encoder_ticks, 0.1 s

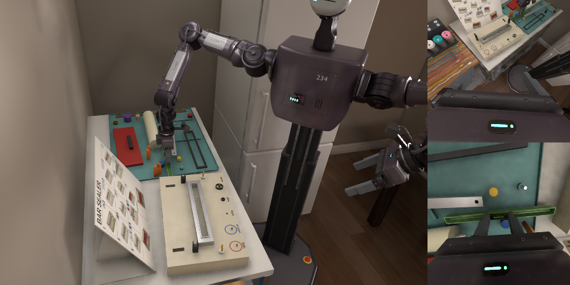R joints 47 102 -92 105 -43 -1 -38, 253 -516 919, 3 3 -100, 76 65 4, 40. L joints 137 66 -125 102 -63 53 48, 469 217 1288, -2 -67 -74, -100 3 0, 110. Torso joints 878. Base. Camera 1234 160 1830, -75 -34 -57, -46 89 6
2581,3205,999,3244,1562,2036,1610,40,3604,2796,629,3209,1328,2655,2595,110,878,0,0,2048

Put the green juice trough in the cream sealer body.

2581,3205,998,3243,1564,2037,1610,18,3604,2796,630,3209,1327,2655,2596,110,878,0,0,2048
